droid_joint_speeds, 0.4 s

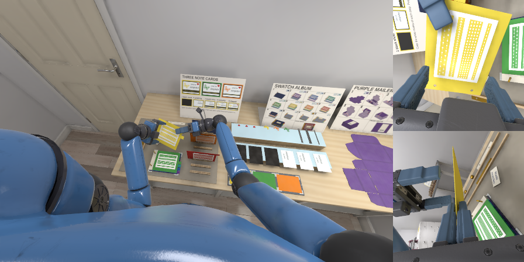R joints -24 25 67 70 -81 155, 494 193 200, -22 92 -33, 55 -15 -82, 5. L joints 23 -6 130 21 -95 -122, 464 288 207, 55 -17 -82, -79 23 -57, 94. Torso joints 748. Base. Head 11 57. Camera 99 14 860, 53 11 -84, 20 -98 0

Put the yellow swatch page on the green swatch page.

[0.00, 0.00, 0.00, 0.00, 0.00, 0.00, 1.00, 0.01, 0.00, -0.15, 0.09, 0.18, -0.07, 0.00, 0.000, 0.000, 0.000, 0.000, 0.00, 0.00]
